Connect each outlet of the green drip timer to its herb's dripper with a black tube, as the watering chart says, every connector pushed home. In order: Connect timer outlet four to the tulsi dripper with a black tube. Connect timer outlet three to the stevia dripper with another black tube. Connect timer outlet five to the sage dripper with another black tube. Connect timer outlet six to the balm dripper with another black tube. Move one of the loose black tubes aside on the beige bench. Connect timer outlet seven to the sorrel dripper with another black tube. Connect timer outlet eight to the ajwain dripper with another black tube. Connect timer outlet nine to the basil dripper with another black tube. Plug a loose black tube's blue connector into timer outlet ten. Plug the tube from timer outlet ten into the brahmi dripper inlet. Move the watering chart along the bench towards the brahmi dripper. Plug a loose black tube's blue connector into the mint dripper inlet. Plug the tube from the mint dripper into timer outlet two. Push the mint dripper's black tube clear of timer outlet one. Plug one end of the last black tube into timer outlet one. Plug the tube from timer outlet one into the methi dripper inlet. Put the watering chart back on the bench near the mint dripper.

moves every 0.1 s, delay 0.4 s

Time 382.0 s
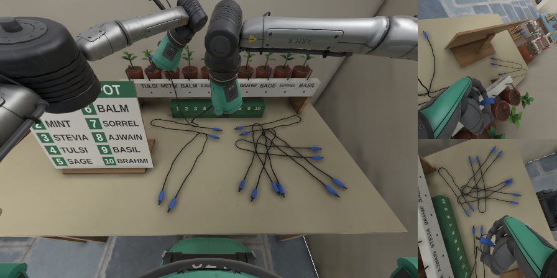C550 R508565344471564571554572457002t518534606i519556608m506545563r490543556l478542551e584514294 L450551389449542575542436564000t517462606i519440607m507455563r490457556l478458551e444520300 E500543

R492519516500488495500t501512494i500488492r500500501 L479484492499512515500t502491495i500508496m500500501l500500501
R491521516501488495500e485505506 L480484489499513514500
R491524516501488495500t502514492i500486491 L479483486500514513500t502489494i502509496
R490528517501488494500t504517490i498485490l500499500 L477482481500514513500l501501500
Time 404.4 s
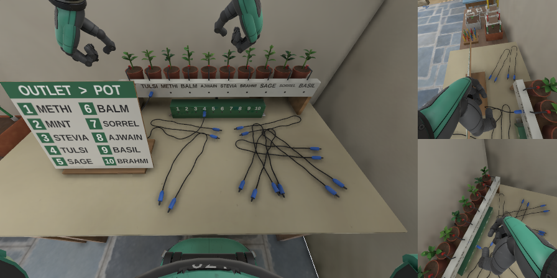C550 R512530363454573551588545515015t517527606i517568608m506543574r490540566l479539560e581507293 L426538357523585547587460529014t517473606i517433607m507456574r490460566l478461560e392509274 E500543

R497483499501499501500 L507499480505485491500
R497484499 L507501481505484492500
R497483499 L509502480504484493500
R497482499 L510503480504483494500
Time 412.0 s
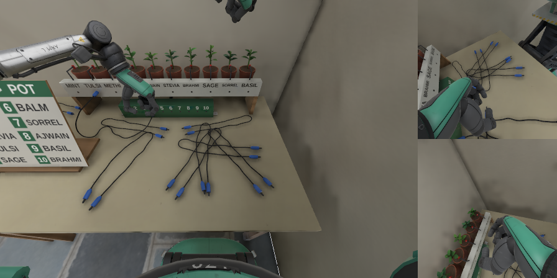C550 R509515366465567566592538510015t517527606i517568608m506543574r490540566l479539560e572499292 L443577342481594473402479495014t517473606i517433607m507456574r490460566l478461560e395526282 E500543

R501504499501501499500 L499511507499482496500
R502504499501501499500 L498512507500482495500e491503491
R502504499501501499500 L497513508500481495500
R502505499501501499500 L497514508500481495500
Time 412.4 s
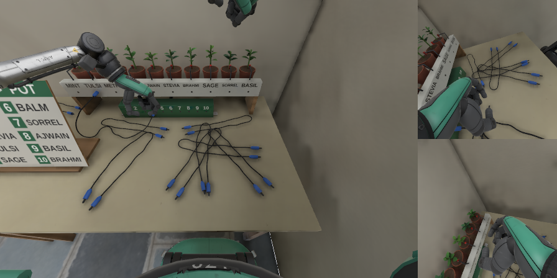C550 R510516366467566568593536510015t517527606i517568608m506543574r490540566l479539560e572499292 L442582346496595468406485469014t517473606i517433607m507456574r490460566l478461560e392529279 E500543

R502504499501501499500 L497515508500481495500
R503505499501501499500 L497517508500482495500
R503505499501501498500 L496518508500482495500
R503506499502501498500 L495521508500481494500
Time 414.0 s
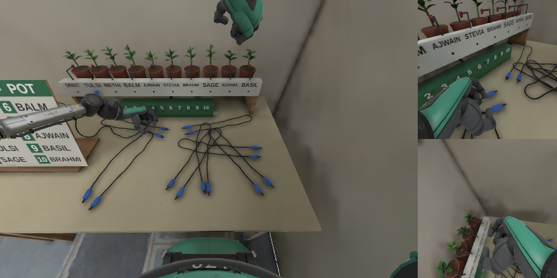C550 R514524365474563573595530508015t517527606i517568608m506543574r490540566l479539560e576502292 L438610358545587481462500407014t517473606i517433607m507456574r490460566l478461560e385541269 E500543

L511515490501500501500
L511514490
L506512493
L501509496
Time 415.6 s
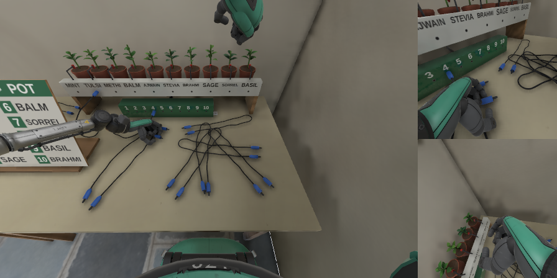C550 R514524365474563573595530508015t517527606i517568608m506543574r490540566l479539560e576502293 L442621353545588482463500407014t517473606i517433607m507456574r490460566l478461560e385544268 E500543

L500502500
L500503500
hold
hold
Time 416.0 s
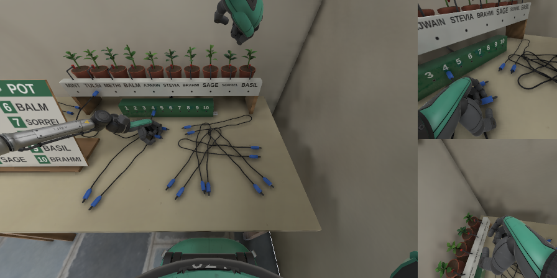C550 R514524365474563573595530508015t517527606i517568608m506543574r490540566l479539560e576502293 L442621353544588483463500407014t517473606i517433607m506456574r490460566l478461560e385544268 E500543

Lt500501501
Lm501500501
Lt500496501i500505501
Li500505500
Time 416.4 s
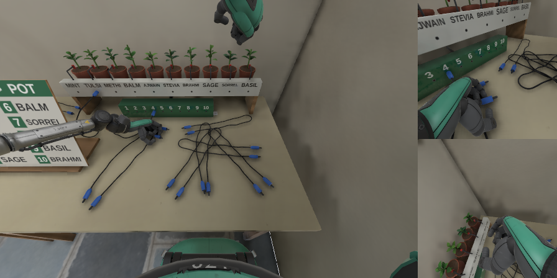C550 R514524365474563573595530508015t517527606i517568608m506543574r490540566l479539560e576502293 L442621353544588483463501407014t517473606i517433607m506457574r490460566l479461560e385544268 E500543

hold
Lt500497500i500500499
Li500499500
Lt499498500
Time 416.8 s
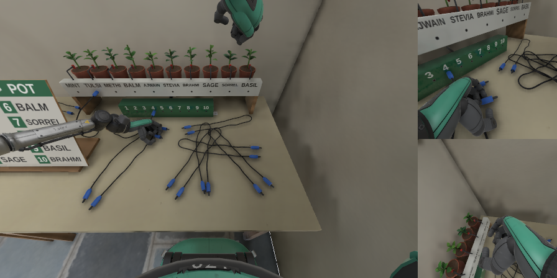C550 R514524365474563573595530508015t517527606i517568608m506543574r490540566l479539560e576502293 L442621353544588483463501407013t518473606i517433608m506457574r490460566l479461560e385544268 E500543

Lt499497500
Lt499497500
Lt499497500
hold
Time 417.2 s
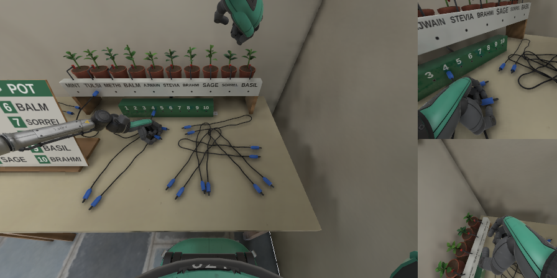C550 R514524365474563573595530508015t517527606i517568608m506543574r490540566l479539560e576502293 L442621353544588483463501407008t518469606i518436607m507457574r490460566l479461560e385544268 E500543

Lt500498500
hold
hold
Lt499502500
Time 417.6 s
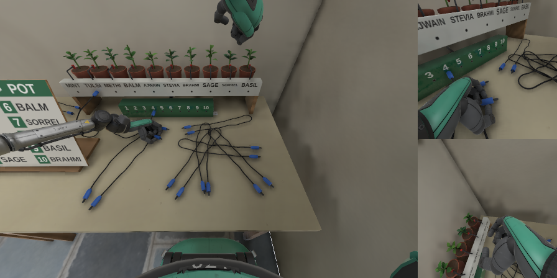C550 R514524365474563573595530508015t517527606i517568608m506543574r490540566l479539560e576502293 L442621353544588483463501407004t518466606i518436608m507457574r490460566l479461560e385544268 E500543

Lt500495496i501508496m500500499r500500499l500500499
Lt501486492i503516492m500500497r500500497l500500497
Lt502480488i504520488m500500497
Lm500500497r500500497
Lm500500497r500500497l501499497
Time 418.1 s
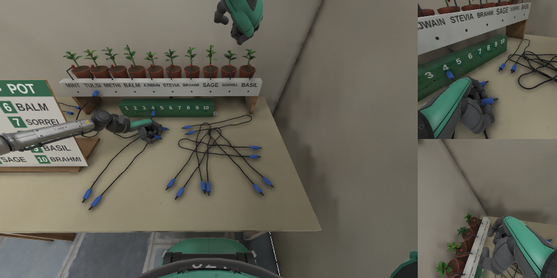C550 R514524365474563573595530508015t517527606i517568608m506543574r490540566l479539560e576502293 L442621353544588483463501407004t518465606i518436608m507457574r490460566l479461560e385544268 E500543

Lt502481488i503517490m500500497
Li503518490m500500497r500500497
Lm500500497r500499497l500500498
L501501499
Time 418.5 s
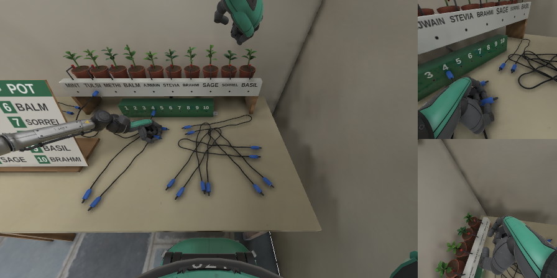C550 R514524365474563573595530508015t517527606i517568608m506543574r490540566l479539560e576502293 L442621353544588483462501407000t518463605i519440606m507457570r490460563l479461557e385544268 E500543

Lt503481487i504519489m500500497r500499497l500500498
hold
L500500499
L500499499m500499499r500499499l500499499
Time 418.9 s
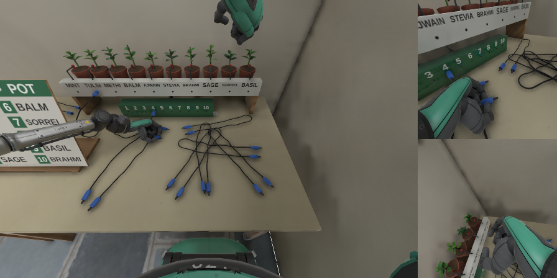C550 R514524365474563573595530508015t517527606i517568608m506543574r490540566l479539560e576502293 L442621353544588483462500407000t518462605i518440606m507457566r490459559l479460554e385544268 E500543

L500497499
L501492500t501484490i503516492m500499499r499499499l500499499
L501485501t500488493i502512494m500499498r499499498l500499498
R500500500 L503479504499502500500t500492496i501509497
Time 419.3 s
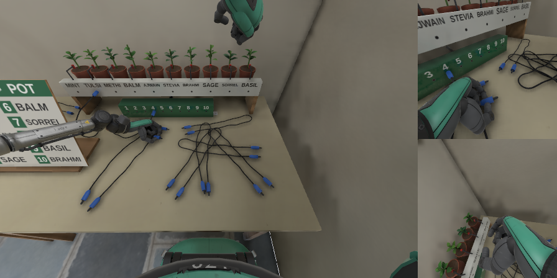C550 R514524365474563573595530508015t517527606i517568608m506543574r490540566l479539560e576502292 L442621353544588482462500407000t519462605i518440606m507457564r490459557l479460552e385544268 E500543

R500501500 L506474509499505501500m500499499r500499499l500499499
R500502500501500499500 L509469513499508502500i502509496m500500501
R500502500 L510465514498510502500
R500502500 L510463513498511502500
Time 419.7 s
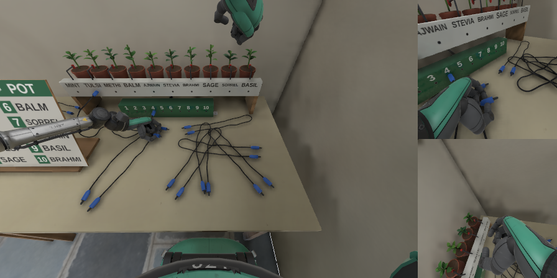C550 R514524365474563573595530508015t517527606i517568608m506543574r490540566l479539560e576502292 L442617353544588482462500407000t518462605i518440607m507455562r490458555l478458551e384543267 E500543

R500502499 L508461511499512503500
R500502499 L506460509500513503500
R500502499501500500500 L505459508500514504500t501490494i501511494r500500501l500501501
R500503500 L504460506500514504500t501491495i501509495
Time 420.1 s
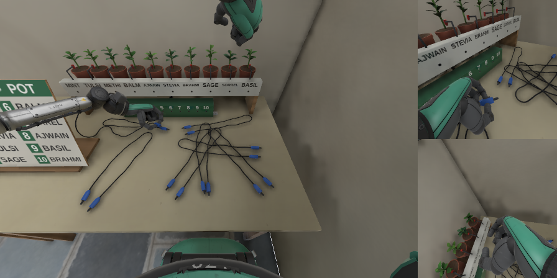C550 R514524365474563573595529508015t517527606i517568608m506543574r490540566l479539560e576502293 L446604357540588475451497413001t518463606i519440607m507455562r490457555l478458550e387539272 E500543

R500503500501500499500 L503459505500513504500t501490494i502510494
L502459503500513503500t501491495i502509495l501500500e516482515
R500501499 L501459502501514503500t501490495i502510495e516481512
R500501499501501500500 L500459500501513503500t501488493i502512494
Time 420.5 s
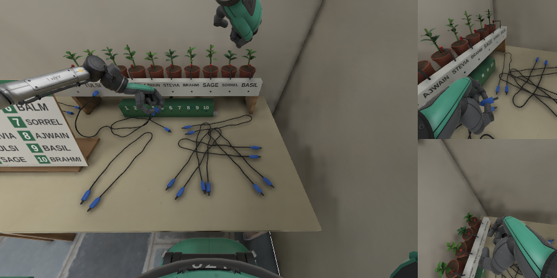C550 R514525365474562574595529509015t517527606i517568608m506543574r490540566l479539560e576502293 L448587361530590468436494423000t518463606i518440607m507455562r490457555l478458550e392534279 E500543

R500502499 L500459499501512503500t502486491i503514492
L500468499501510503500t501488493i502512494
R500501500500500499500 L500484500t501489494i502511494
R500500500 Lt501491495i502509495r500499499
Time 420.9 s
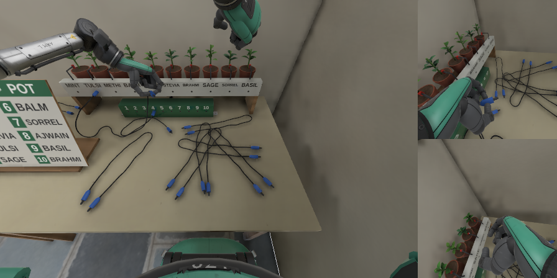C550 R514526365475562574596528509015t517527606i517568608m506543574r490540566l479539560e576502293 L448570362519592464423491437000t518463606i518440607m507455562r490457556l478458551e399527284 E500543

Li502509496
hold
L500500499
hold
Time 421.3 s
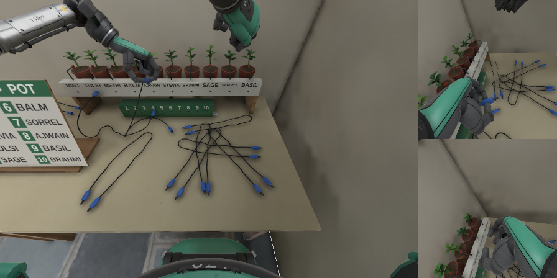C550 R514527365476562575596527508015t517527606i517568608m506543574r490540566l479539560e576503293 L447560362512592464417490446000t518463605i518440607m507455562r490457556l478458551e403521287 E500543

R501499499
hold
hold
hold
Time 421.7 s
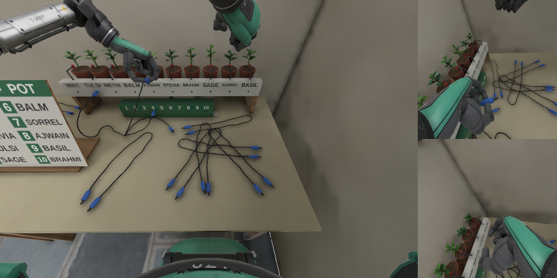C550 R514527365476562575596527508015t517527606i517568608m506543574r490540566l479539560e576503293 L447560362512592464417489446001t518463606i519440607m507455562r490456555l478458551e403521288 E500543

R500500499 L500483499501504501500
R500501499 L499467498502508501500
R501502499 L499458496502510502500t501490495i502510495
R501502499501500500500 L499460495502509502500t501491495i501509495
R500502499 L499461495502507502500t501489494i501511494
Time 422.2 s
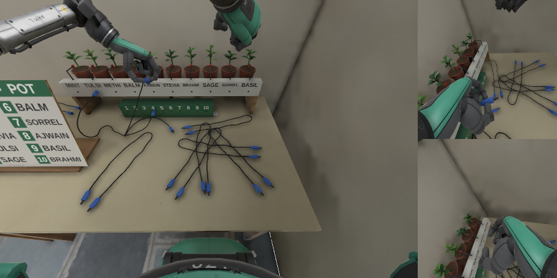C550 R514527364476562575596527508015t517527606i517568608m506543574r490540566l479539560e576503293 L447560362512592464417489446001t518463605i519440607m507455562r490456555l478458551e403521287 E500543

L499464496502506502500t500491495i500509495
R500501499 L500470496503506503500t501491496
R500501499 L500477497503507505500
L501483498504508506500
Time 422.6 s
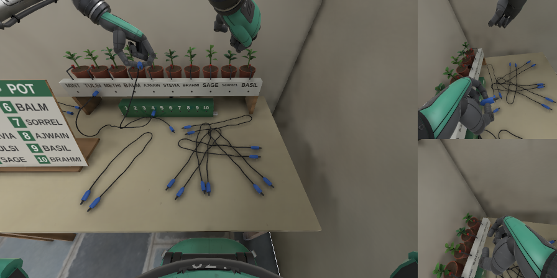C550 R514527364476561575596527508015t517527606i517568608m506543574r490540566l479539560e576503293 L447545361506594465411489456001t518463606i520440607m507455562r490456555l478458551e408515289 E500543

R500501500500500499500 L501488499504508507500
R500501500 L501493499505509508500
L502499500505510509500
R500500499 L502504501506512511500
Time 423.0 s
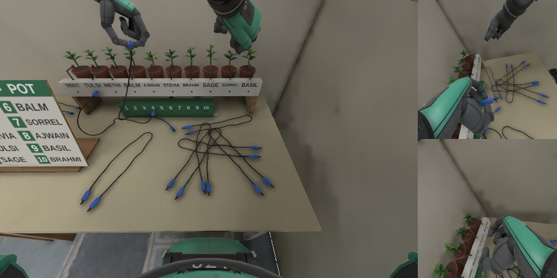C550 R514528364476561575596527508015t517527606i517568608m506543574r490540566l479539560e577503293 L446532359497595469408486465001t518463606i518440607m507455562r490456555l478458551e415508290 E500543

L503508502506514512500
R500501500 L502507503506515511500
R500501500501501500500 L502505504506516510500
L501503504505517510500
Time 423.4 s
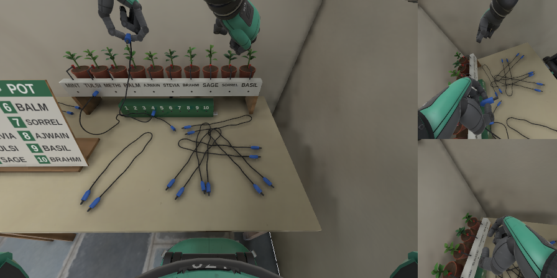C550 R514529364477561575596526508015t517527606i517568608m506543574r490540566l479539560e576503293 L446529359484596476406478475001t518463606i518440607m507455562r490456555l478458551e417505291 E500543

R500500500 L501501503504517510500
L501498503504517509500
R500500500 L500497503504517508500
L500496503504518508500
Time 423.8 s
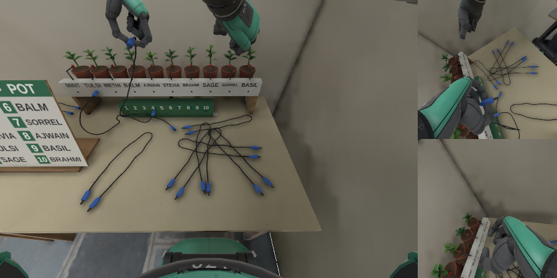C550 R514529364477561576596526508015t517527606i517568608m506543574r490540566l479539560e576503293 L446532361465593490407464492001t518463606i518440607m507455562r490456555l478458551e421504292 E500543

L500495503504518508500
R500500500 L499493503503518508500
L499492503503517508500
L499491503503518507500
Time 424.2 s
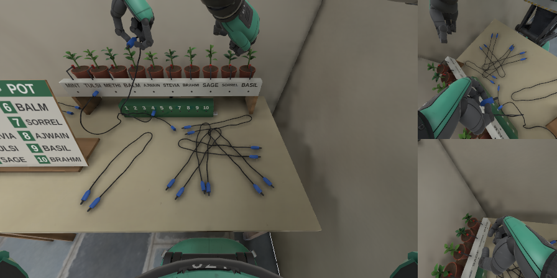C550 R514529364477561576596526508015t517527606i517568608m506543574r490540566l479539560e576503293 L446532363452588506413452513001t518463606i518440607m507455562r490456555l478458551e425503292 E500543

R500500499 L499490503504518507500
R500501499 L498488503504518507500
L498486502504518507500
R500500500 L497485502503518507500
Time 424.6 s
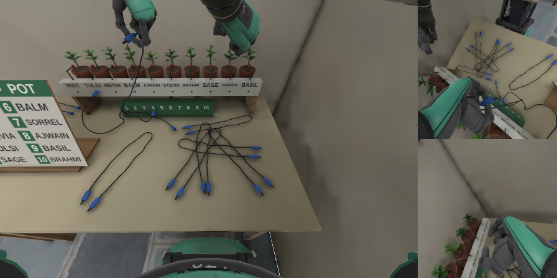C550 R514529364477561576596526508015t517527606i517568608m506543574r490540566l479539560e576503293 L445529365446581523425441531001t518463606i518440607m507455562r490456555l478458551e427501292 E500543

R500500500 L498485503504518507500
L497483503504517507500
L497482502504517507500
L496479502504518507500e494489490
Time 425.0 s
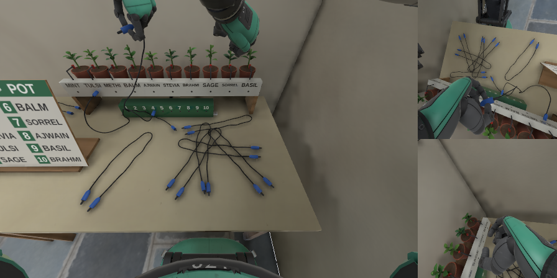C550 R514530364477561576596526508015t517527606i517568608m506543574r490540566l479539560e576504293 L444524368447574542442432546001t518463606i518440607m507455562r490456555l478458551e426498291 E500543

R500500499 L496478502505518507500
R500500499501500499500 L496476502505518506500
R500501500 L495474502505518506500
L494471502506518506500
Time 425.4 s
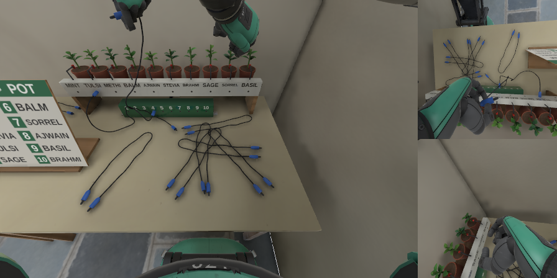C550 R514530364477561576596526508015t517527606i517568608m506543574r490540566l479539560e576504293 L443517369453566559463425554001t518463606i518440607m507455562r490456555l478458551e425495288 E500543

L494467501506517507500
R501500499 L494464500506517507500
L493460499507516507500
R501501499 L492458498507515506500
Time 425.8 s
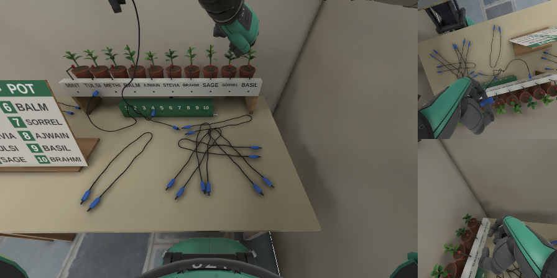C550 R514530364478560577596525508015t517527606i517568608m506543574r490540566l479539560e576504293 L442507371465557574485418556001t518463606i518440607m507455562r490456555l478458551e422490285 E500543

L492456497506512506500
L492456496505509507500
L492456495505507507500t501489494i502510495
R501501499 L492457494505504507500
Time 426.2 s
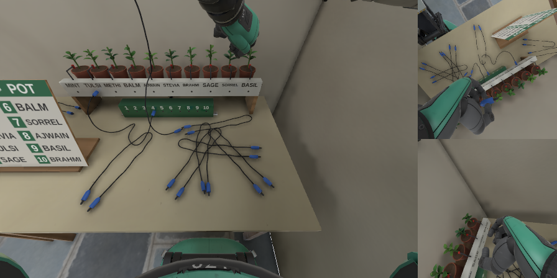C550 R514530364478560577596525508015t517527606i517568608m506543574r490540566l479539560e576504293 L440492372480547586507413549001t518463606i518440607m507455562r490456555l478458551e419486280 E500543

L493457493504502508500t501491495i502509496
R501501499 L493458491504499509500t501490494
L493461491504497509500t501487492i502512494
L495470492503496507500t502485491i502514492
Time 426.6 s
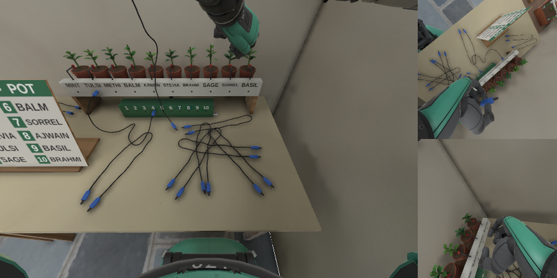C550 R514531364478560577596525508015t517527606i517568608m506543574r490540566l479539560e576504293 L437473370489539592522411540001t518463606i518440607m507455562r490456555l478458551e422481277 E500543

L497480494502497505500t502483490i503516491
L498490497501498503500t503481488i503517490
Lt502485491i501514492
Lt502490494i502509495m500500499l500499499
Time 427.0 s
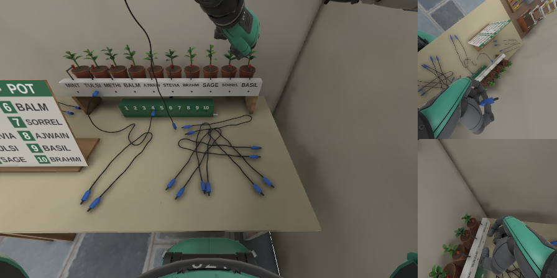C550 R514531364478560577596525508015t517527606i517568608m506543574r490540566l479539560e577504293 L433456367485532593533412536000t518463606i519440607m507455562r490456555l478458551e434475275 E500543

Lt501491495i500508496
Lt502491495i497508496
Ll500501501
hold
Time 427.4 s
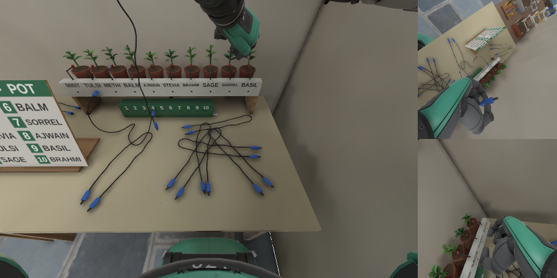C550 R514531364478560577596525508015t517527606i517568608m506543574r490540566l479539560e577504293 L432450365481530593536414535000t518463606i520440607m507455562r490456555l478458551e441474274 E500543

hold
hold
hold
hold
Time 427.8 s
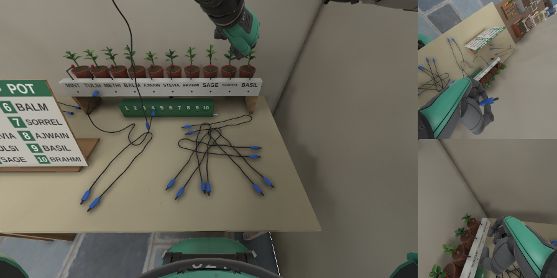C550 R514531364478560577596525508015t517527606i517568608m506543574r490540566l479539560e577504293 L432450365481530593536413535001t518463606i519440607m507455562r490456555l478458550e441474274 E500543

hold
hold
hold
hold
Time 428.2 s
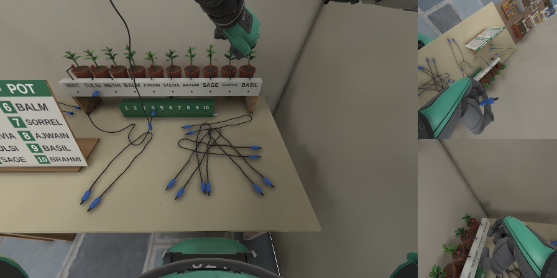C550 R514531364478560577596525508015t517527606i517568608m506543574r490540566l479539560e577504293 L432450366481530593536413535001t518463606i519440607m507455562r490456555l478458551e441474274 E500543

hold
hold
hold
hold
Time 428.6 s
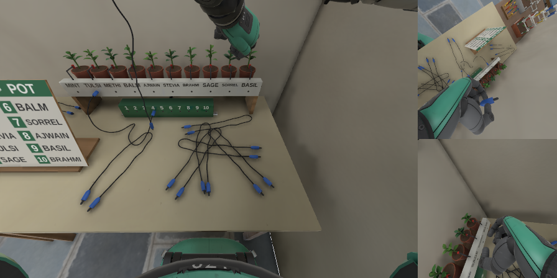C550 R514531364478560577596525508015t517527606i517568608m506543574r490540566l479539560e577504293 L432450366481530593536413535001t518463606i519440607m507455562r490456555l478458551e440474274 E500543

hold
hold
hold
hold
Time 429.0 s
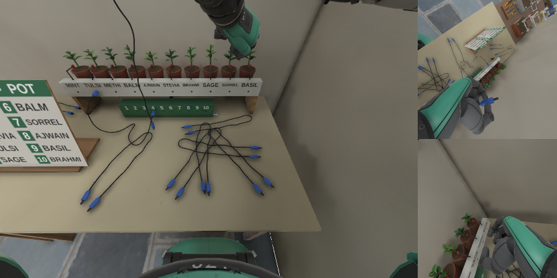C550 R514531364478560577596525508015t517527606i517568608m506543574r490540566l479539560e577504293 L432450366481530593536413535001t518463606i519440607m507455562r490456555l478458551e440474274 E500543

hold
hold
hold
hold
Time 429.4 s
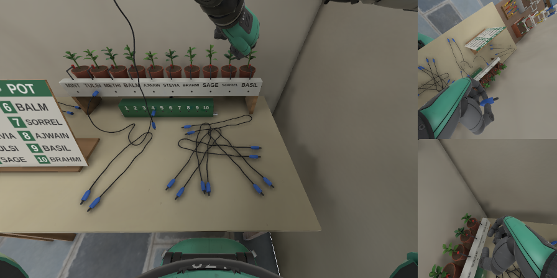C550 R514531364478560577596525508015t517527606i517568608m506543574r490540566l479539560e577504293 L432450366481530593536413535001t518463606i519440607m507455562r490456555l478458551e440474274 E500543

hold
hold
hold
hold
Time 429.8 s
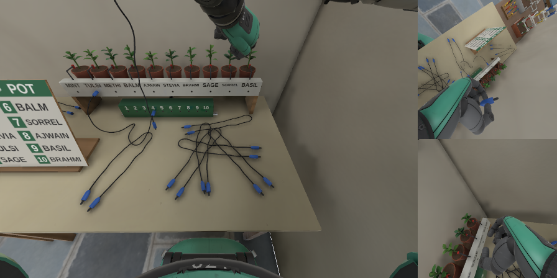C550 R514531364478560577596525508015t517527606i517568608m506543574r490540566l479539560e577504293 L432450366481530593536413535001t518463606i519440607m507455562r490456555l478458551e441474274 E500543

hold
hold
hold
hold
